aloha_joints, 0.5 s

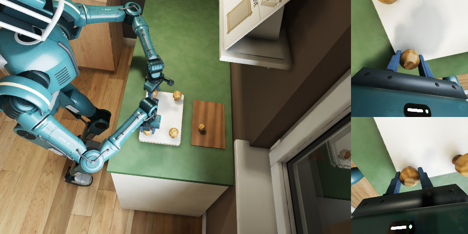R joints 51 21 -57 92 53 -104 146, 468 -94 46, 0 1 -100, 100 -1 0, 44. L joints 79 33 -96 95 79 -79 -144, 466 124 46, 0 0 -100, -46 -89 0, 44. Torso joints 372. Base. Camera 536 -688 1165, 4 52 -85, 99 9 11
[1.376, 0.570, -1.668, 1.653, 1.387, -1.380, -2.506, 0.40, 0.887, 0.373, -0.989, 1.606, 0.930, -1.820, 2.541, 0.40, 0.372, 0.000, 0.000, 0.000]

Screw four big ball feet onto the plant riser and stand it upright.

[1.377, 0.575, -1.671, 1.653, 1.396, -1.371, -2.734, 0.31, 0.887, 0.372, -0.987, 1.605, 0.925, -1.819, 2.556, 0.31, 0.372, 0.000, 0.000, 0.000]
